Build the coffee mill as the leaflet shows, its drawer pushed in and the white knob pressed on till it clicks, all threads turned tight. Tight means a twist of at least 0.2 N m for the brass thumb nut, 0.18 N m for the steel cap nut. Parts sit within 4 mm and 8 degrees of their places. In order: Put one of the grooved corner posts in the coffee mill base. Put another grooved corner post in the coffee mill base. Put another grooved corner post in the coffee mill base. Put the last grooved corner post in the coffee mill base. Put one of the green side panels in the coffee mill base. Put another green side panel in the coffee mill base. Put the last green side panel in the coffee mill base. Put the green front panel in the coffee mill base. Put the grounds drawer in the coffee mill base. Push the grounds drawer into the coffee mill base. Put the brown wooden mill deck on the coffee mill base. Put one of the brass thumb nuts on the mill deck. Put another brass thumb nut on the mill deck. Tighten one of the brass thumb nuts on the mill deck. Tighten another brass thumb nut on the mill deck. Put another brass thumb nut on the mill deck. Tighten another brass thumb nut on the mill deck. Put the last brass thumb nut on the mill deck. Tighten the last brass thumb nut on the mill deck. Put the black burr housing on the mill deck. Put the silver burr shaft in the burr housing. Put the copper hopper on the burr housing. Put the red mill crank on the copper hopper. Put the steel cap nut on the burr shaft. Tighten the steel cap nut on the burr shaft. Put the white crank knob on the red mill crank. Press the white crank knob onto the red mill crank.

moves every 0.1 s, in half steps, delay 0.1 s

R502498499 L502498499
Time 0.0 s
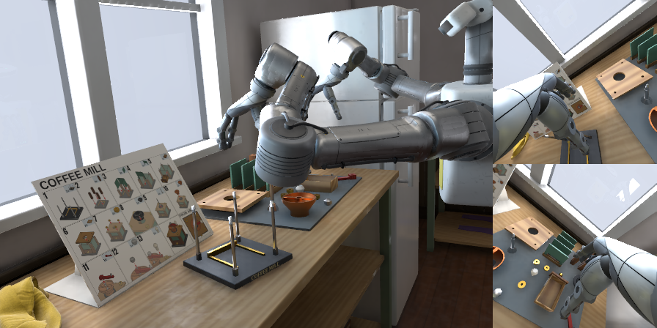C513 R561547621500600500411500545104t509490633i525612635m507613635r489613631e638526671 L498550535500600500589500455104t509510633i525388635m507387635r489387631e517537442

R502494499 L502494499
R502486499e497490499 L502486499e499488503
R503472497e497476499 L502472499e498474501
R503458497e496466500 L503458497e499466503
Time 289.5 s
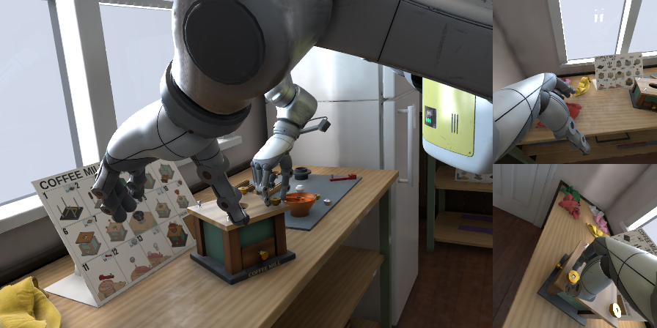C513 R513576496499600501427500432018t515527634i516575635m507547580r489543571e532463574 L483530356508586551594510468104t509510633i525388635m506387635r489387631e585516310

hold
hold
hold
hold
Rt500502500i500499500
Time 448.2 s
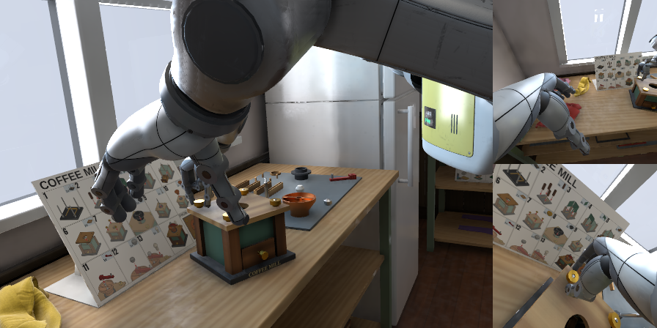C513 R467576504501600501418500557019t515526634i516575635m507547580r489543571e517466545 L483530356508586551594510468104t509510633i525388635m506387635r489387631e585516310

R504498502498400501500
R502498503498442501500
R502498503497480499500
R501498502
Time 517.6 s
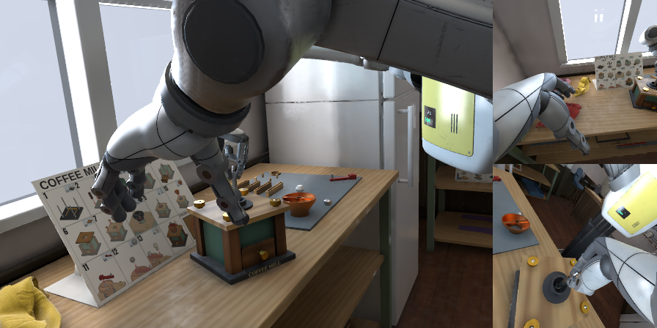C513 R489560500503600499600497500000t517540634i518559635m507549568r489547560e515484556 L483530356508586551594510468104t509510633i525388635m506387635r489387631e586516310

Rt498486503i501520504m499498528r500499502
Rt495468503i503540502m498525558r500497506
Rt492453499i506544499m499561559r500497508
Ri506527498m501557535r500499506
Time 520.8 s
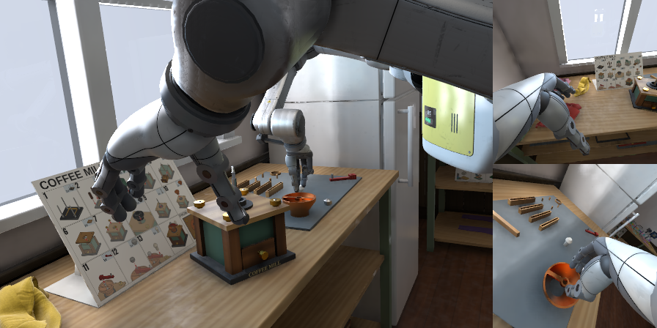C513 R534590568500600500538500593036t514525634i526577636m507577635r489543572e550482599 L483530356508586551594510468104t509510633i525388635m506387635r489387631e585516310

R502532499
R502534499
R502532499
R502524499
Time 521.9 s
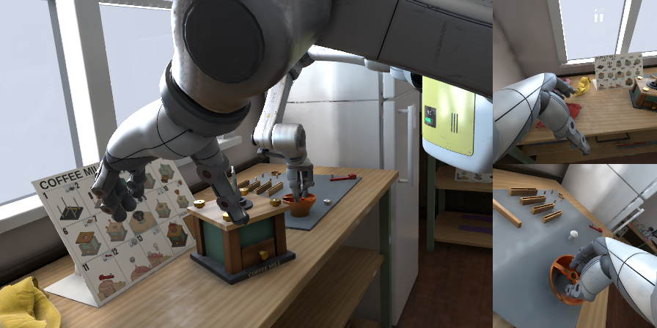C513 R533600568500600500538500593036t514525634i526577636m507577635r489543572e544488596 L483530356508586551594510468104t509510633i525388635m506387635r489387631e585516310

hold
hold
Rt501503500i500496500m500497500
Rt501505500i500495500m500495500
Ri500495500m500495500
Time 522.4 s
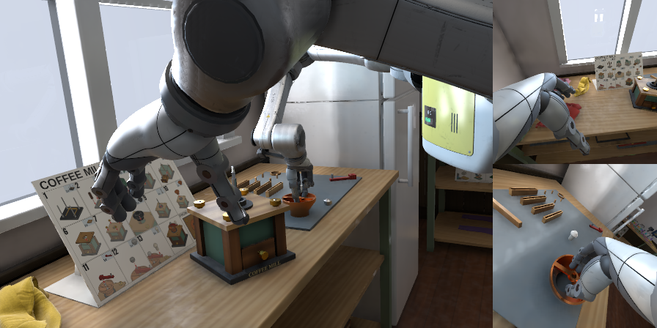C513 R533600567500600500538500593032t515526634i526575636m507575635r489543572e544488596 L483530356508586551594510468104t509510633i525388635m506387635r489387631e585516310

Rt501504500i500494500m500495500
Rt501503500i500494500m500495500
Rt501504500i500494500m500495500
Ri500494500m500495500
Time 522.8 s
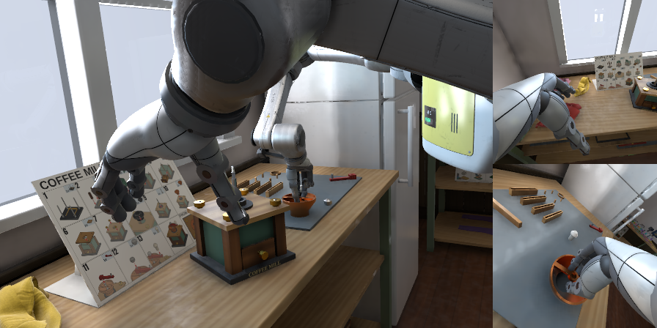C513 R533600567500600500538500593020t515531634i526567636m507568635r489543572e544488596 L483530356508586551594510468104t509510633i525388635m506387635r489387631e585516310

Rt501503500i500499500m500495500
Rt500499500i500498499m500499500
Rt501509498i499494498m500497498r500500498
Rt502518494i498490497m500493496r500500497
Rt502518494r500500497
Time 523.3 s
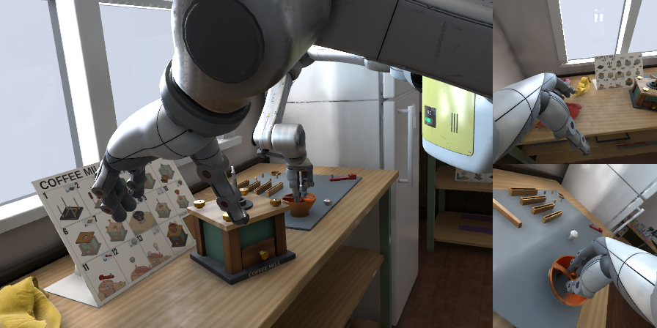C513 R533600567500600500538500593016t516533634i526564635m507565635r489544571e544488596 L483530356508586551594510468104t509510633i525388635m506387635r489387631e585516310

R502486499t502518494i498491497m500492497r500500497
R501462497500502500500t501518495i498490497r500500497
R492438484500516500500t501519494i498489496m499491496r500500497
R478424464500534500500t501519494m499490496r500500497
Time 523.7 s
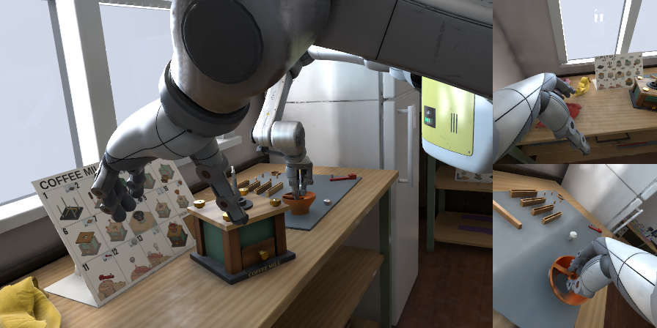C513 R533596567500600500538500592013t516535634i526564636m507565635r489544567e545486596 L483530356508586551594510468104t509510633i525388635m506387635r489387631e585516310

R464422447500548500500t502521492i498488495m499489495r500501497
R459430438500556500500t502524491i498487495m499488494r500501497e470480470
R459436436500558500500t502524491r500501497e469482468
R458438434500560500500t502523491i498490496e471488471
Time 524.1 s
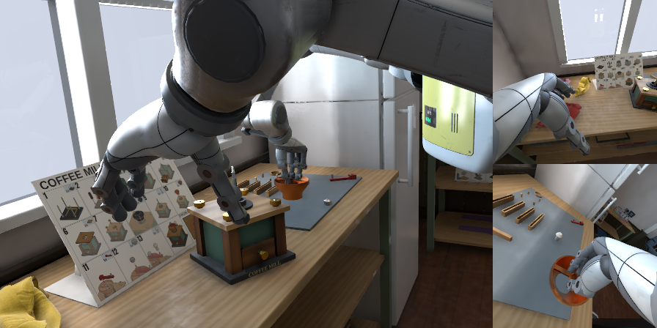C513 R526581557500600500566500575012t516536634i526562635m506565635r489544563e543480593 L483530356508586550594510468104t509510633i525388635m506387635r489387631e585516310

R459438436498560501500t502523492m500487494r500501498e475490473
R459438436498560501500t501522492i498491497
R459440436498560501500t501522492r499502499
R459440436498560501500t501522492
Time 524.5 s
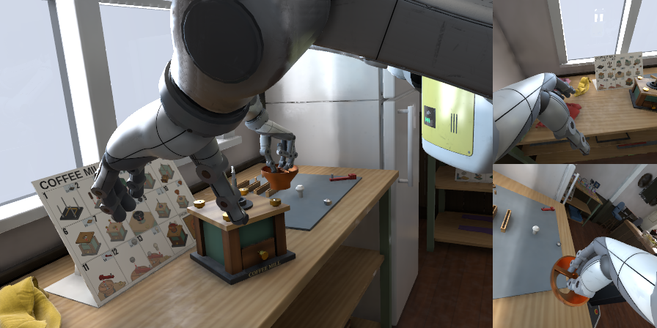C513 R517568543500600501592500540011t516536634i526561635m506565635r489546561e538477588 L483530356508586551594510468104t509510633i525388635m506387635r489387631e586516310

R458438437498560501500t501522492
R459438436498560501500t501522492
R459440436498558501500t501522491
R459440436498558501500t501522491e484486477
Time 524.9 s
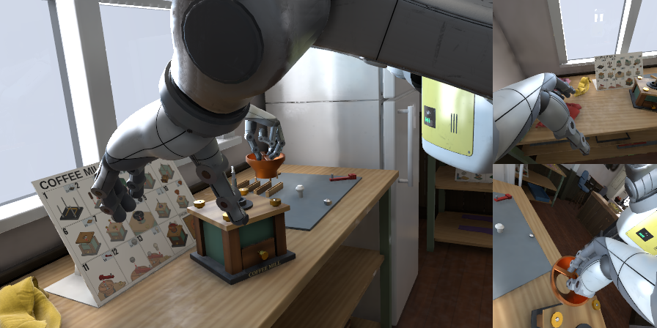C513 R508555529500600501600500497011t516536634i526561635m507565635r488547560e535475584 L483530356508586551594510468104t509510633i525388635m506387635r489387631e586516310

R459438436498560501500t501522492e488482479
R459438436498560501500t501522492m499486493e492480481
R459442438498560501500t501522492e493482483
R459450438498560501500t501522492e492486484
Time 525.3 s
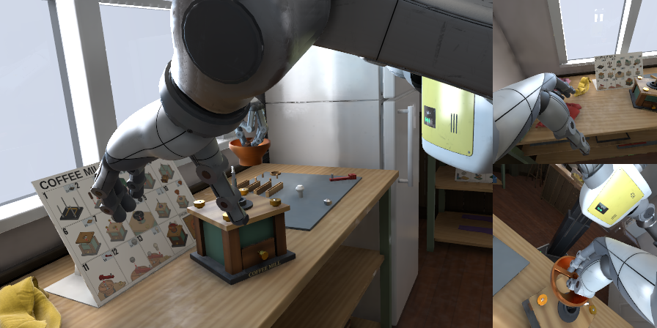C513 R499543515500600501589500455011t516536633i526561635m506566636r488547560e533471580 L483530356508586551594510468104t509510633i525388635m506387635r489387631e586516310

R463472441498558501500t501522492e490492485
R467504447498550501500t500522492
R476532463499536503500t500522492
R490556485499518503500t500522492
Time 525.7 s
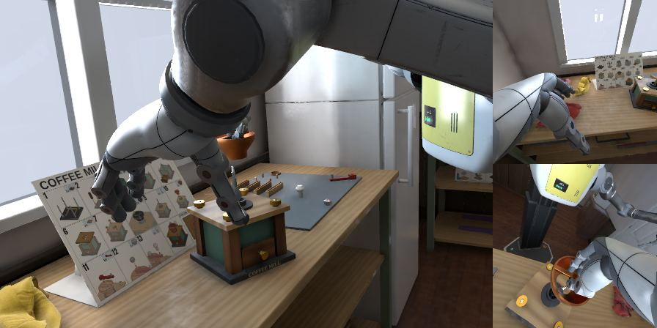C513 R491538502501600501564500423011t516536633i526561635m505565635r488547560e531469576 L483530356508586551594510468104t509510633i525388635m506387635r489387631e586516310

R500562500t500522492
R502552503t500522492
R502532503t500522492
R504512502t500522492
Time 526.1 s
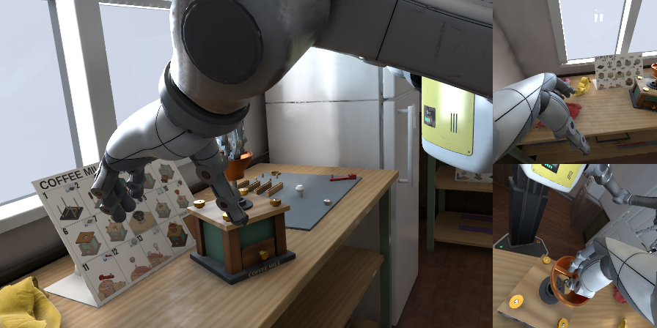C513 R489549500500600501558500418011t516536633i526561635m505565635r488547560e529475576 L483530356508586551594510468104t509510633i525388635m506387635r489387631e586516310

R503500501t500522492
Rt500522492
Rt499522492
R505498504496508501500t499522492
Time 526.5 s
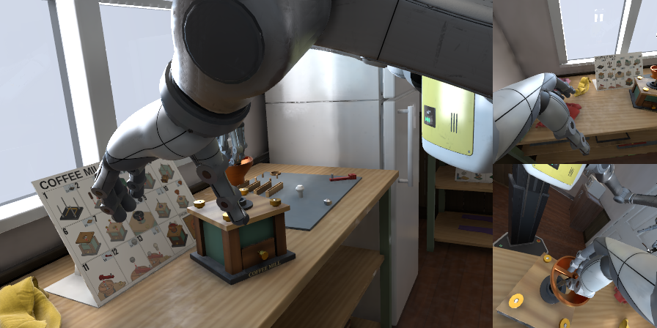C513 R489551500500600501558500418011t516536633i526561635m505565635r488547560e528476576 L483530356508586551594510468104t509510633i525388635m506387635r489387631e586516310

R507498507492520498500t499522492
R507498510491522497500t499522492
R504500507494514499500t499522492
Rt499522492m501486493
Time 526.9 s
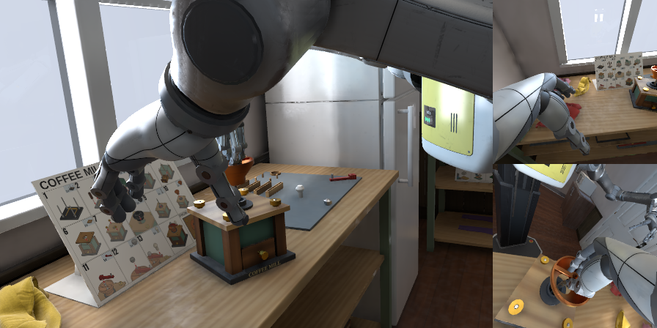C513 R490552501501600496549496413011t516536634i526561635m505565635r488547560e531477580 L483530356508586551594510468104t509510633i525388635m506387635r489387631e586516310

Rt499522492
R503498501t499522492i498492497
Rt499522491
Rt499522491
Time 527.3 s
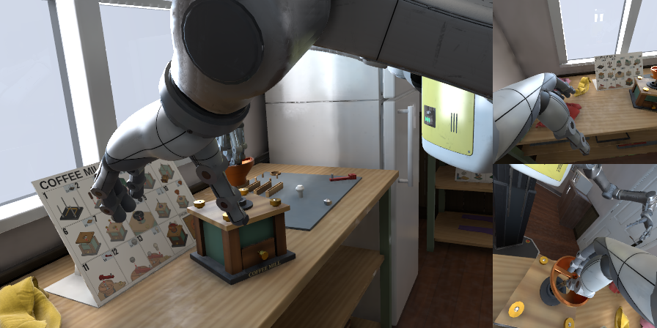C513 R490552501501600496547496412011t516536634i526561635m508565635r488547560e532477581 L483530356508586551594510468104t509510633i525388635m506387635r489387631e586516310

Rt499522491
Rt499522492
R504496502t499522492
Rt499522492
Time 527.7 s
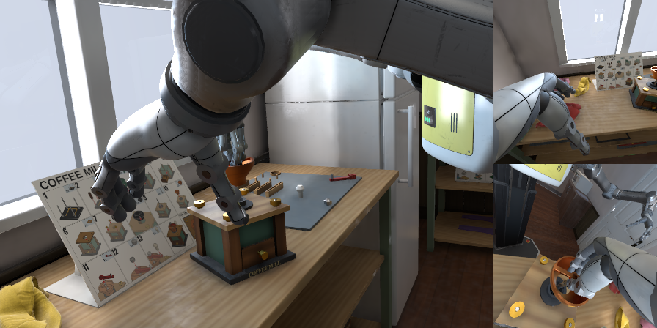C513 R490552501501600495547496412011t516536633i526561635m508565635r488547560e532477581 L483530356508586551594510468104t509510633i525388635m506387635r489387631e586516310

Rt499522492
Rt499522492
Rt499522492
Rt499522492i498493498
R501502502498502501500t499522492
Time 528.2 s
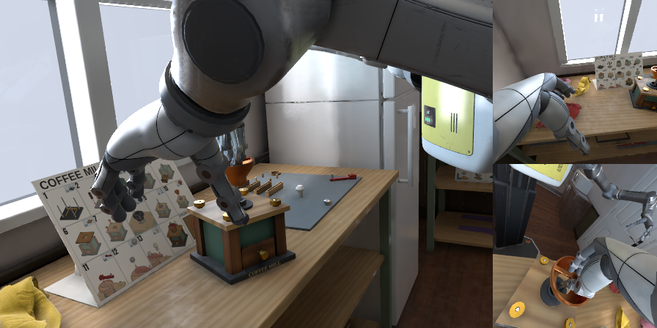C513 R490552501501600496547496412011t516536633i526561635m508565635r488547560e532477581 L483530356508586551594510468104t509510633i525388635m506387635r489387631e586516310

R501508502498506504500t499522492
R501514502498506504500t499522492
R504518502t499522492
R504520502t499522492
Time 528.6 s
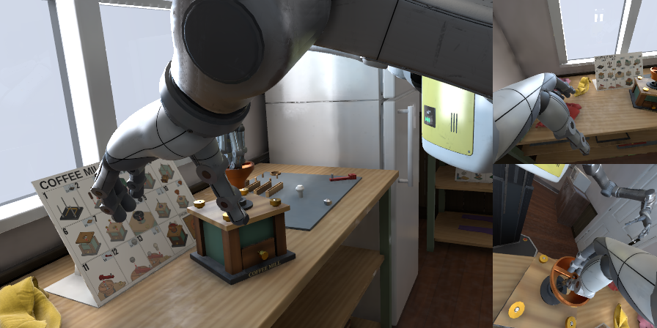C513 R490555501499600494544495410011t516536633i525561635m508565635r488547560e533478582 L483530356508586551594510468104t509510633i525388635m506387635r489387631e586516310

R501520502t499522492
R501518502t499522492
R504514502t498522492m498485492
R504506502t498522492
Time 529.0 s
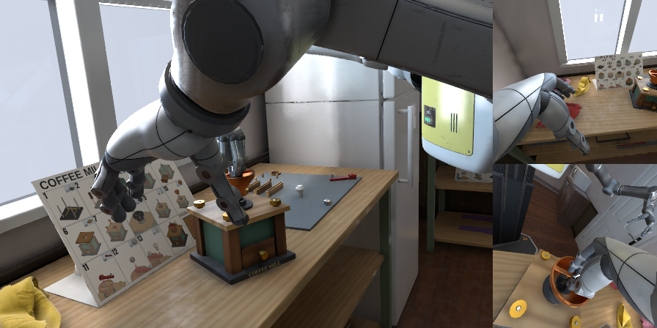C513 R490560501499600494544495410011t516536633i525561635m508565635r488547560e532481582 L483530356508586551594510468104t509510633i525388635m506387635r489387631e586516310

Rt498522491
Rt498522492
Rt498522492i499493497
R503498501t498522492
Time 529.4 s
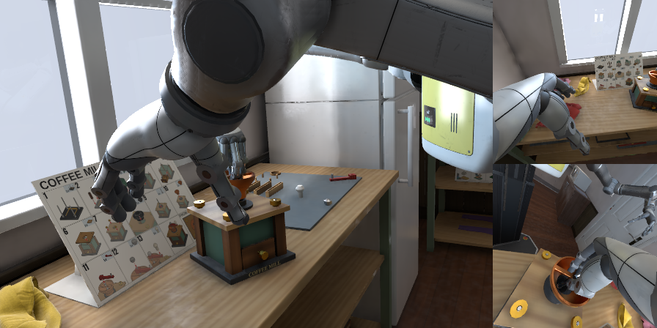C513 R490560501499600494544495410011t516536633i525561635m506565635r488547560e532482582 L483530356508586551594510468104t509510633i525388635m506387635r489387631e586516310

R501502502t498522492
R502504503t498522492
R504504502t498522492
R504506502t498522492
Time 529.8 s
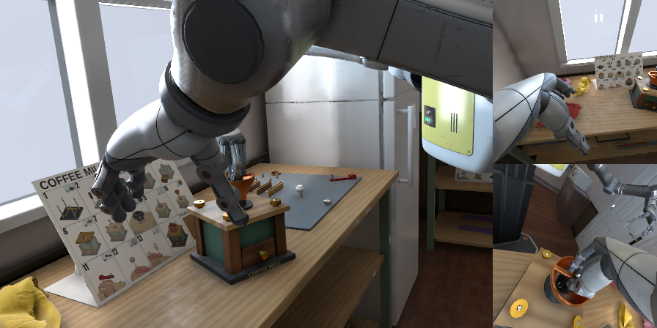C513 R490561501499600494544495410011t516536633i526561635m506565635r488547560e531482582 L483530356508586551594510468104t509510633i525388635m506387635r489387631e586516310

R504506502t498522492
R502506503t498522492
R502508503t497522492
R503508501t497522492i498494498
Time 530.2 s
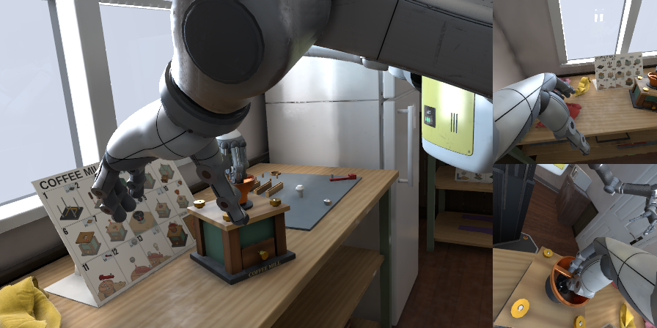C513 R490564501499600494544495410011t516536633i526561635m506565635r488547560e531483582 L483530356508586551594510468104t509510633i525388635m506387635r489387631e586516310

R503508501t497522492
R502506503t497522492
R502502503t497522492
Rt497522492
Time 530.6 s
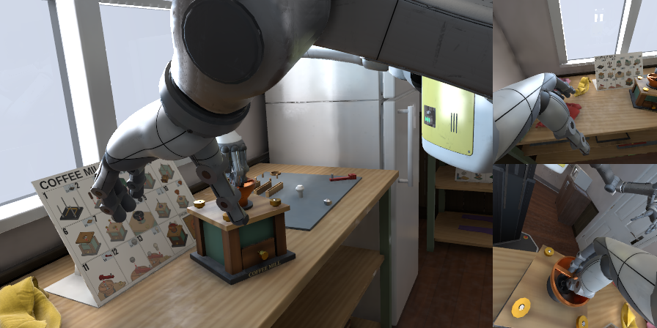C513 R490566501499600494544495410011t516536633i525561635m506565635r488547560e531485582 L483530356508586551594510468104t509510633i525388635m506387635r489387631e586516310

Rt497522492
Rt497522492
Rt497522492
R501498502500494500500t496522492e493496490
R501496502500488500500t496522492
R503498501t496522492
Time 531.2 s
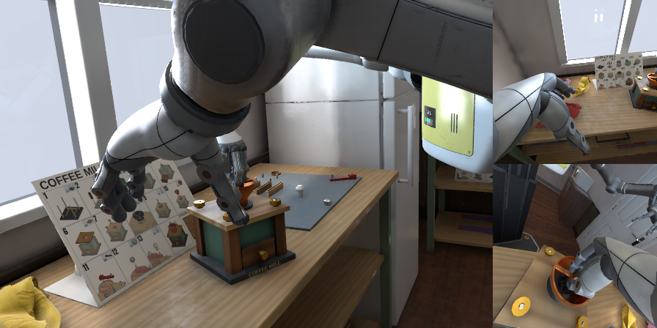C513 R490566501499600494546495412011t516536633i525561635m506565635r488547560e530484581 L483530356508586551594510468104t509510633i525388635m506387635r489387631e586516310

Rt496522492
Rt496522492
Rt496522492
Rt496522492
Rt496522492
R501500502t496517494i499495498m500489495
Rt499506498i500498499m500496498
Rt500499500i500501500m500501500
hold
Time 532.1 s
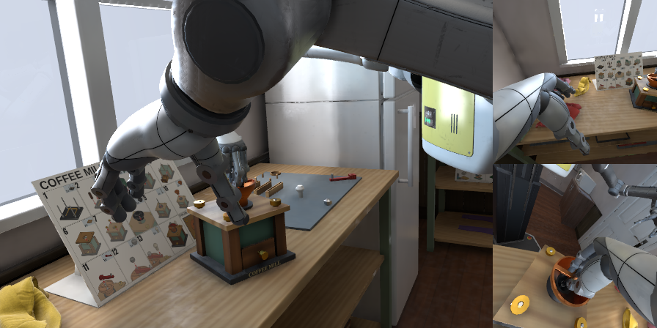C513 R490566501499600494548495413012t516535633i525561635m506565635r488547560e530484580 L483530356508586551594510468104t509510633i525388635m506387635r489387631e586516310

Ri500501500
Rt500499500i500501500m500501500
Rt500497500i500503500m500503500
Rt499493500i500510500m500507500r500499503
Rt498490500i500513500m500510500r501497507
Rt499493500m501507500r501497507
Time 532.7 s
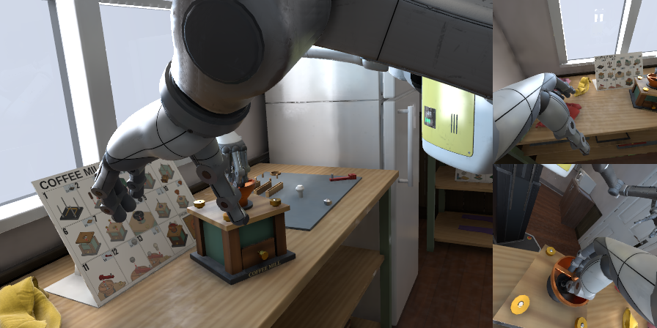C513 R490566501499600494548495413021t515531634i526567635m506570635r488547561e530484580 L483530356508586551594510468104t509510633i525388635m506387635r489387631e586516310

Rr500498507
hold
Rr500500503
hold
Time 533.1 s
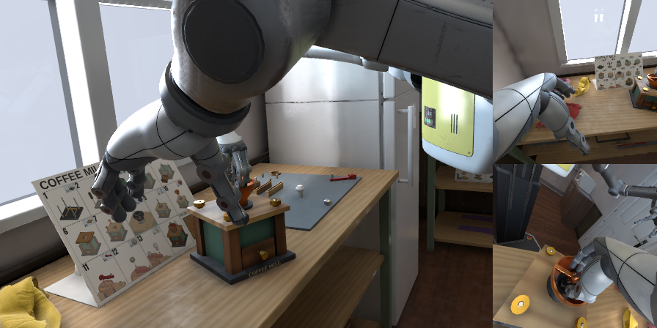C513 R490566501499600494549495413037t514524634i526577635m507577635r489543570e530484580 L483530356508586551594510468104t509510633i525388635m506387635r489387631e586516310

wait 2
R504494502
R504472502
R502446503
R506418508500496500500
